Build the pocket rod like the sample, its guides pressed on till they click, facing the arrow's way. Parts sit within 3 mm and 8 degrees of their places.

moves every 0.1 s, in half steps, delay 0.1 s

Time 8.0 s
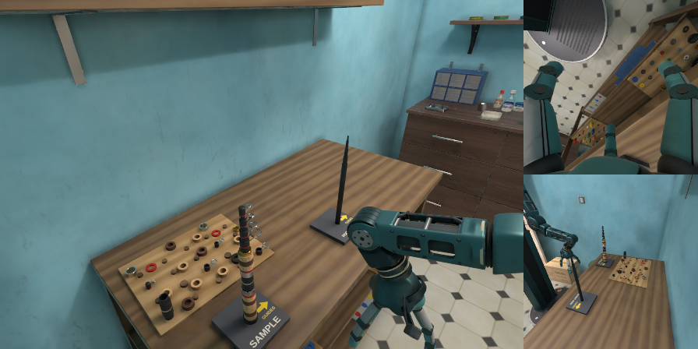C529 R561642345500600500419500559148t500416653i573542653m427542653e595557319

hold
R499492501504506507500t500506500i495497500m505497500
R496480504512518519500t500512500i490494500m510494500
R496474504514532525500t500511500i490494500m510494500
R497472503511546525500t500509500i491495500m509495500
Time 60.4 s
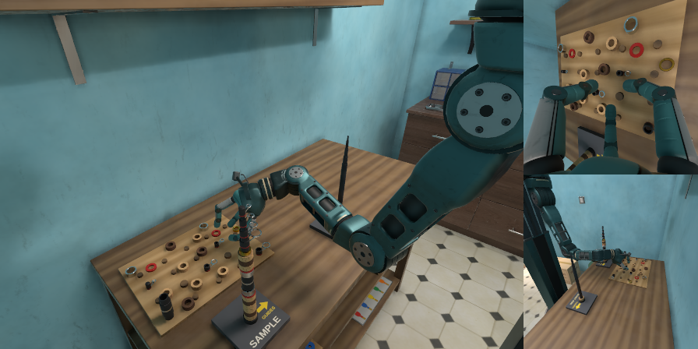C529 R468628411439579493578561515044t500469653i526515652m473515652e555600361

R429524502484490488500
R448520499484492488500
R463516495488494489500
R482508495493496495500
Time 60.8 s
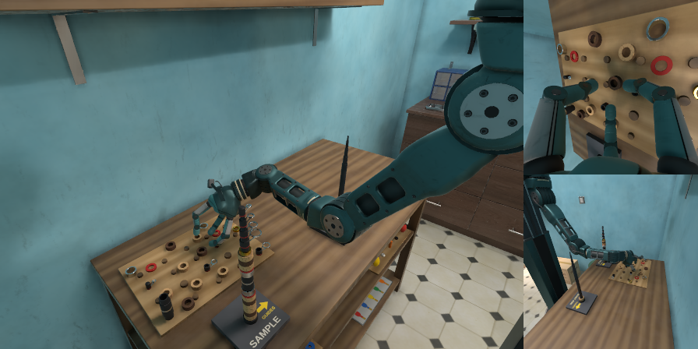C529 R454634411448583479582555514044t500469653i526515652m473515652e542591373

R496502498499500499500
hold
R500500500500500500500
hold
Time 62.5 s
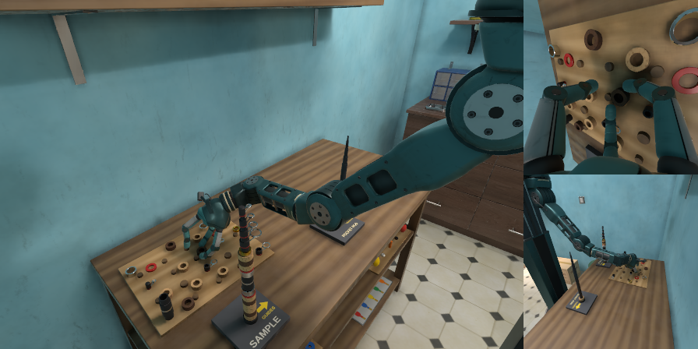C529 R448643408449583477583554514044t500469653i526515652m473515652e534586377

R500506500t500511500i491495500m509495500
R500506500t500511500i491495500m510494500
R500506500t500502499i497499499m503498499
Rt500501498i496498497m505497497
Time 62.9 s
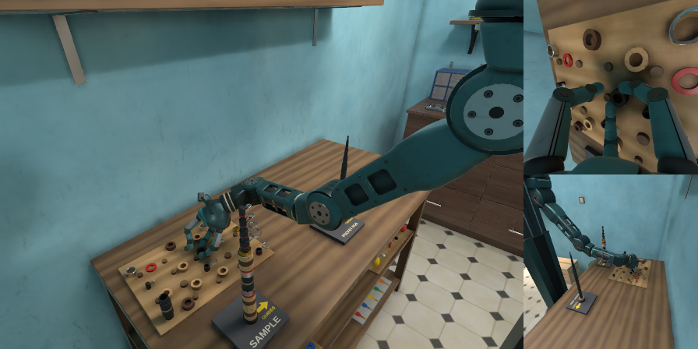C529 R448643408449583477583554514029t500480652i520511652m478513653e534585377

Ri496498497m506497496
R499496499
R500486500
R500476500m505497498
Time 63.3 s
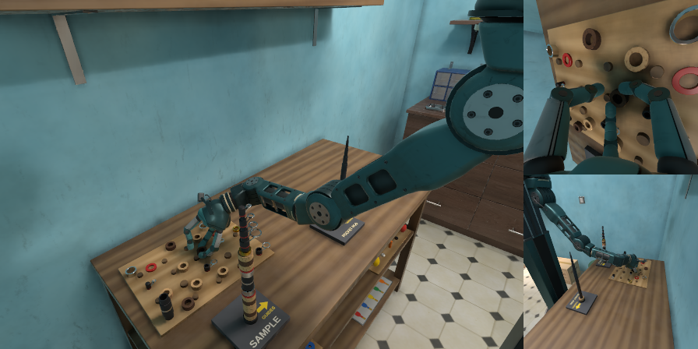C529 R448643408449583477583554513028t500480651i520512651m479512652e534585377

R500472500
R500474500
R500476500
R500486500
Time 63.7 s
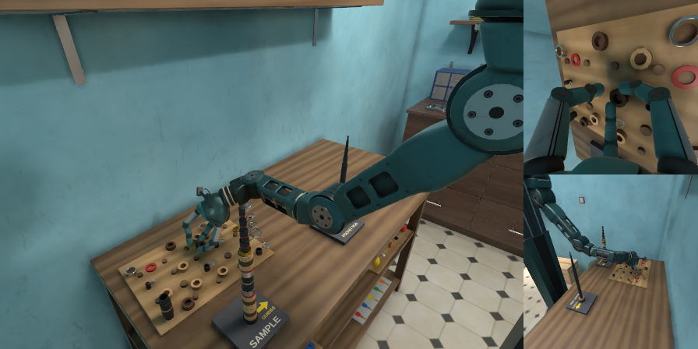C529 R448637408449583477583554514028t500480651i520512651m479512652e535587376

hold
hold
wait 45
R508482503
R519464507500502500500
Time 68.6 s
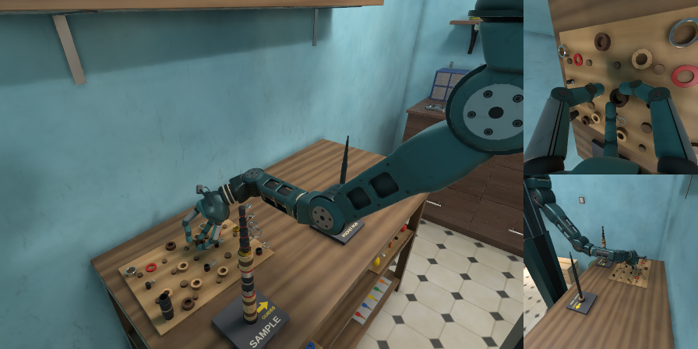C529 R448636408449583477583554513028t500480651i520512651m479512652e536588375

R535452509
R546446512500504500500
R560438516501508499500
R567434518501510499500
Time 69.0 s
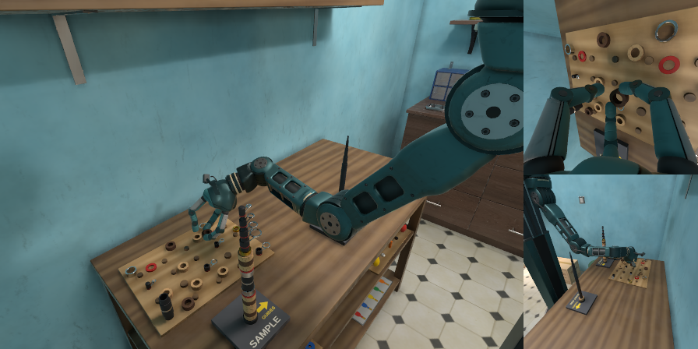C529 R454627410449583478583554512028t500480651i520512651m479512652e541591374

R574432519500512500500
R578434521500512500500
R580434520501514499500
R580436520501514499500
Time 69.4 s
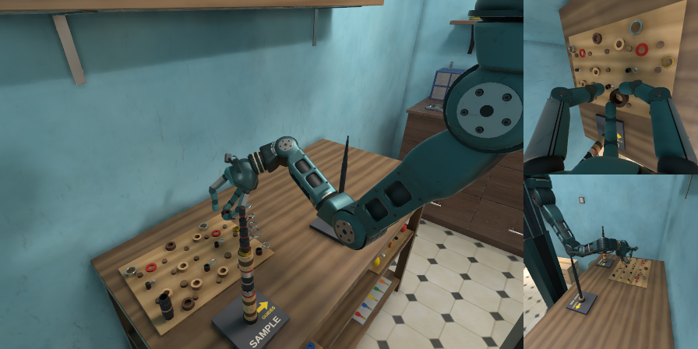C529 R470612414447583484584554505028t500480651i520512651m479512652e549595372

R581438521501512499500
R582438523501512499500
R581438524501512499500
R584438524501514499500
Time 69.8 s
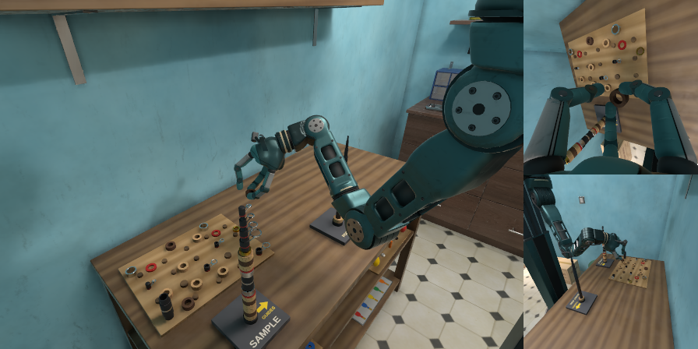C529 R488598419446584491584554497028t500480651i520512651m479512652e556596373

R584440524501514499500
R582442523500512500500
R584442524500512497500
R585442523500512497500
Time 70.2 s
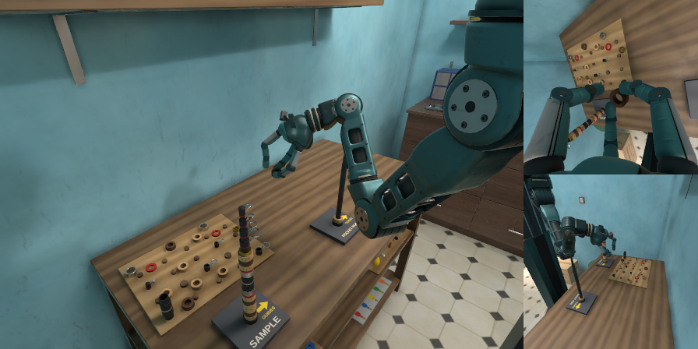C529 R506585424446584497584554489028t500480651i520512651m479512652e562594379

R585444523501514499500
R587446524501514499500
R588446523501512499500
R587448522501512499500
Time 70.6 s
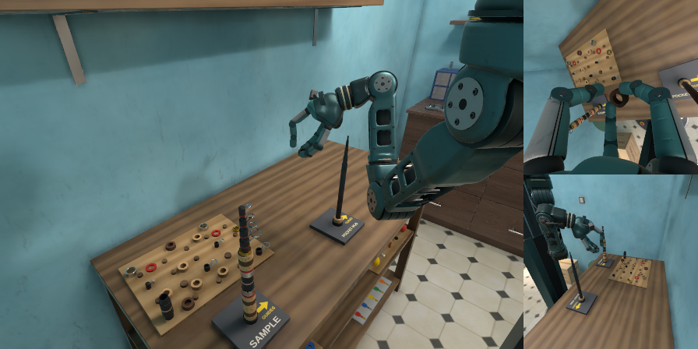C529 R525573429447585504583553481028t500480651i520512651m479512652e571589388

R581454521501512499500
R575460521499510499500
R564470518499506499500
R553480514
